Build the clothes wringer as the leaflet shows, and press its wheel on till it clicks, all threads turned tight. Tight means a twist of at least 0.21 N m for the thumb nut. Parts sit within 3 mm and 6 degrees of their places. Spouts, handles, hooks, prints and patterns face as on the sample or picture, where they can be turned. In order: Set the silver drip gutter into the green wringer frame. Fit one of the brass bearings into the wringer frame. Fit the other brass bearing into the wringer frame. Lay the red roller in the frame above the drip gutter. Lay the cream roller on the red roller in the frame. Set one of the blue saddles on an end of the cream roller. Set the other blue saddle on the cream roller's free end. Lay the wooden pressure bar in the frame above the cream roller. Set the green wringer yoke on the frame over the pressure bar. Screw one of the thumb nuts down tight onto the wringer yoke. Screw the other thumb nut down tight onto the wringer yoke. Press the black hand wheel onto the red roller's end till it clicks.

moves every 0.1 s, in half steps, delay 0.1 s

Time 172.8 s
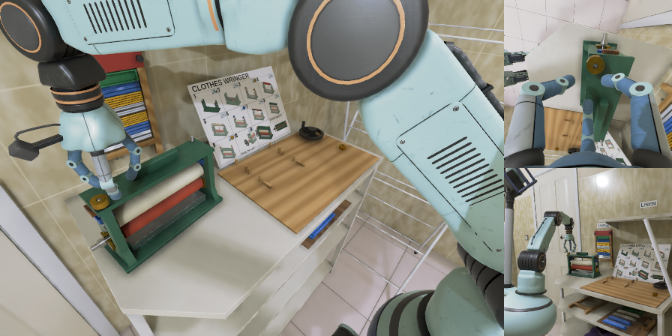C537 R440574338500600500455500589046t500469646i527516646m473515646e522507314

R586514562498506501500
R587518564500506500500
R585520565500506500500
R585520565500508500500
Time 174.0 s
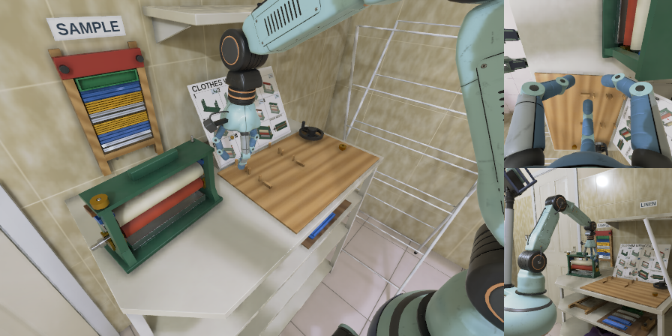C537 R496587380495600497471501596046t500469646i527516646m473515646e555487325

R581520566501510502500
R582520567500510503500
R582520567498508501500
R582522567500508500500
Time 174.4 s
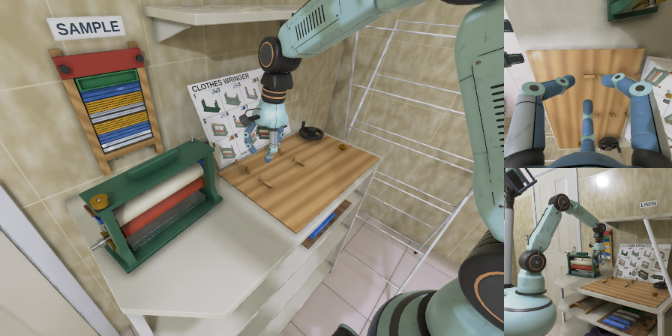C537 R514591394493600497478501598046t500469646i527516646m473515646e560488330

R582520567500508500500
R582520567500508500500
R582518567501508502500
R582520567501508502500
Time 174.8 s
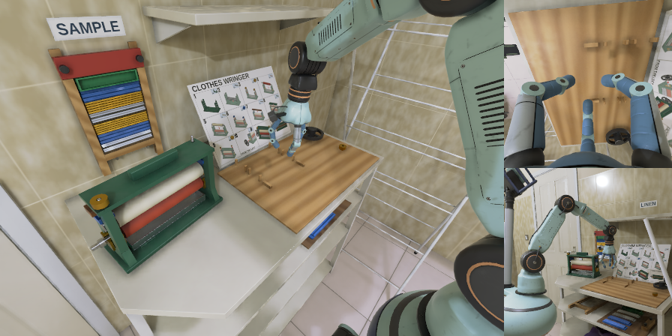C537 R533596409492600497484502599046t500469646i527516646m473515646e565491338

R583518569500508500500
R583518569498508501500
R581518566500506500500
R584516566500504500500
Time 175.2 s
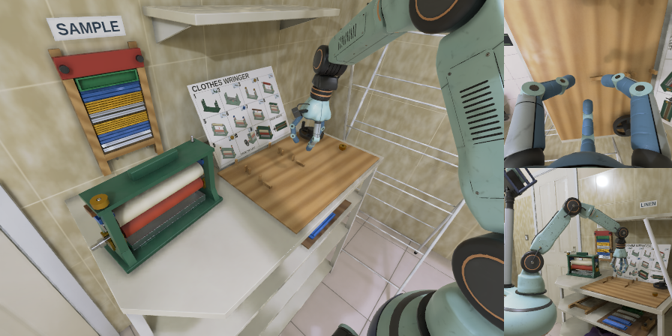C537 R551600424490599496490503599046t500469646i527516646m473515646e570496348

R584516566500504500500
R584518566500506500500
R584518566
R584516566503504500500
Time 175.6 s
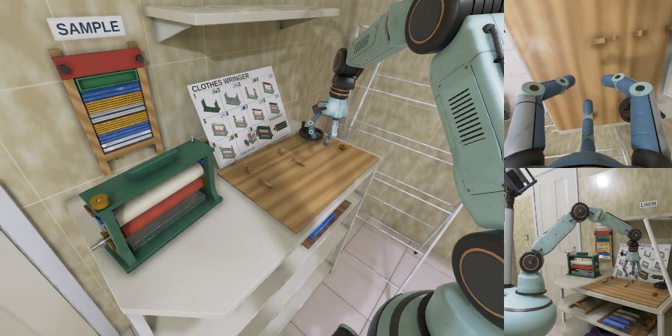C537 R570603438490599496493503600046t500469646i527516646m473515646e578504359

R582518567
R583518565500502500500
R580520561
R571520556502502499500
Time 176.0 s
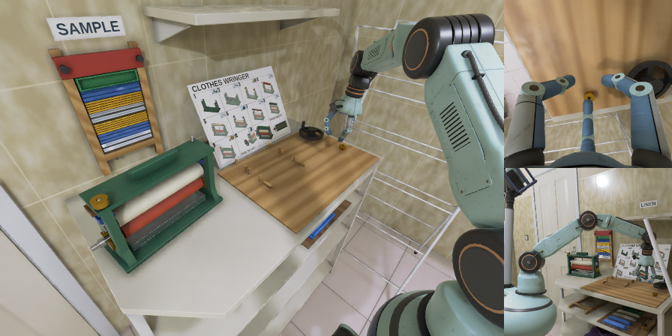C537 R588607452489599496495503600046t500469646i527516646m473515646e587517370

R552520543
R533518525
R517510512
hold
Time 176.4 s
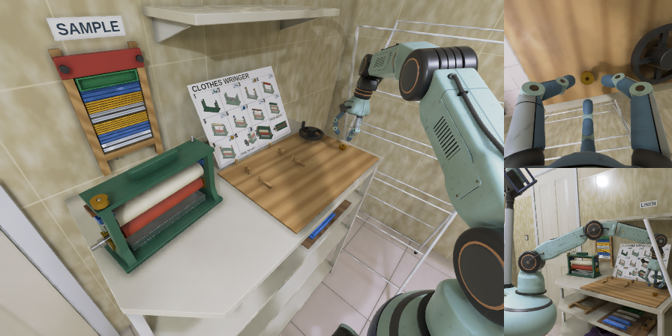C537 R598611460490599496496503600046t500469646i527516646m473515646e594531377

R498500501
hold
hold
hold
R500514500
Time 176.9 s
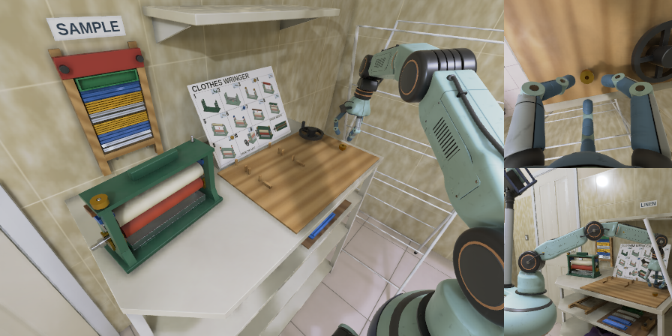C537 R598611460490599497496503600046t500469646i527516646m473515646e595531377

R499532498
R499544498
R500548500
R500542500
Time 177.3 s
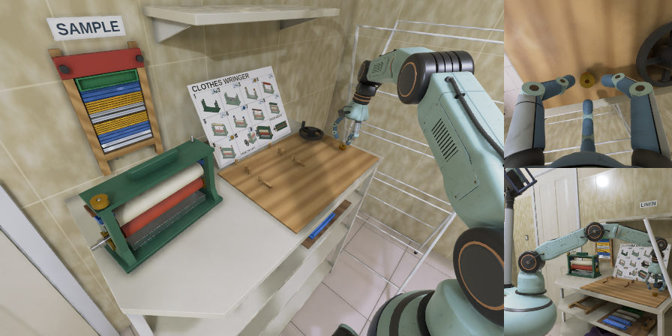C537 R598617460490599497496503600046t500469646i527516646m473515646e594533378

R498528501
R500516500
hold
hold
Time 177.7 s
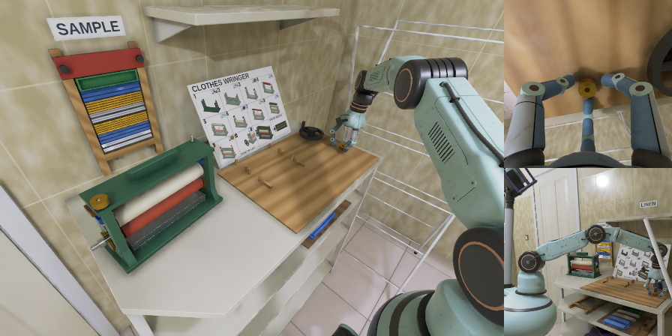C537 R598624460490599497496503600046t500469646i527516646m473515646e594536379

R500498500
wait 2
Rt500511500i491495500m510494500
hold
Rt500511500i491494500m511494500
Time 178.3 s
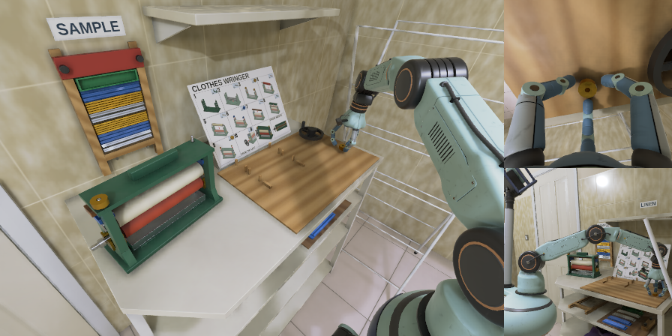C537 R598624460490599497496503600041t500472646i525515646m475514647e594536379

Rt500504500i496498500m505497500
Rt500501500i501500500m501499499
Rt500505497i494497497m507496496
Rt500510495i488493494m513492493
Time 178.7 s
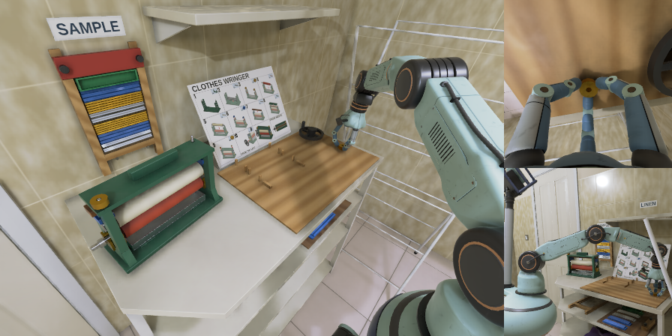C537 R598624460490599497496503600026t500480647i519511647m482510647e594536379

Rt500513494i483491492m517490491
Ri484491492
Rt500508497i489494495m511494495
hold
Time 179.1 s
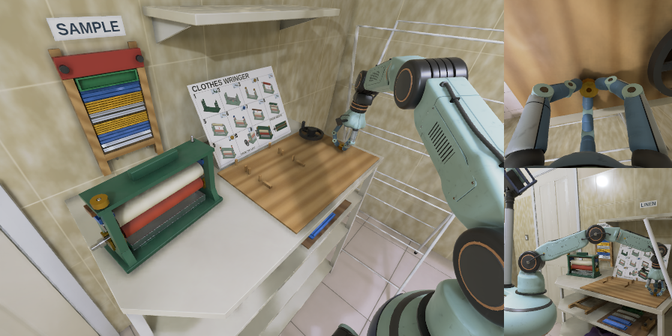C537 R598624460490599497496503600023t500481646i518510646m483509646e594536379

hold
R500482500i490494495
R499462498500498500500
R491448495500492500500
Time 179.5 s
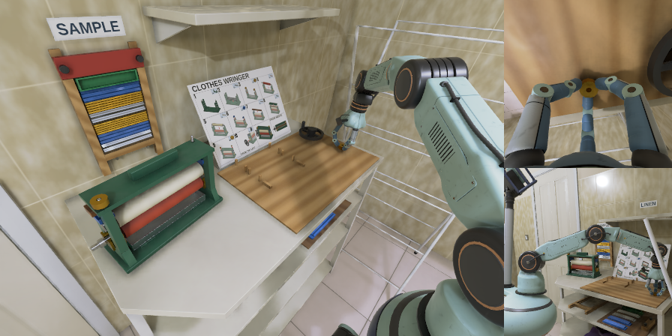C537 R598623460490599497496503600023t500481646i518510646m483509646e594535379

R481444489500484500500i489493495m512494494
R465442479504470499500t500510496i487492494m514493493
R450446466507456499500t500511495i485492493m515492492
R437452456507444499500t500512494i485491492m516492491
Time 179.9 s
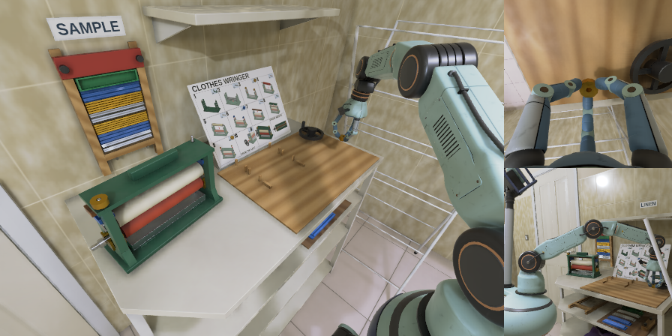C537 R594611458490599497483501599023t500481646i518510646m483509646e592527375

R430458451506438498500
R427462448506436498500m516492492
R426464446506436498500
R427466444506436498500
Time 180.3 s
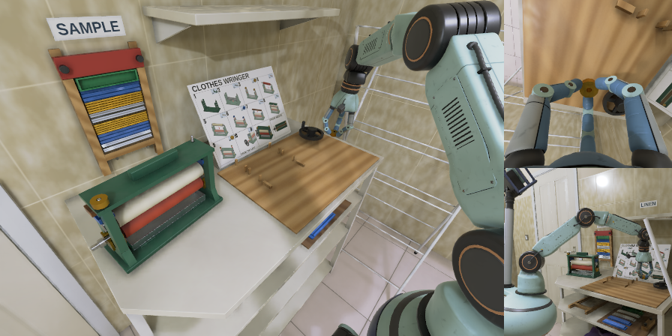C537 R579601447493600499441497581022t500482646i518510646m484509646e583511365

R427466441506436498500
R427464438506434498500t500510496i486492493m514492493
R426462436506434498500t500511495i484491492m515492492
R426462436505436496500
